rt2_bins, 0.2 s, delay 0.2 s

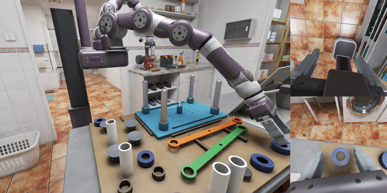R 455 -733 919, 19 -65 -74, -96 -29 0, 72. L 439 179 1137, 0 0 -100, 0 -100 0, 94. Base. Camera -108 -884 1192, 40 86 -32, 90 -43 -2

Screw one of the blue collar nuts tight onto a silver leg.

0 128 128 128 128 128 128 59 128 128 128 128 128 128 0 128 128 128
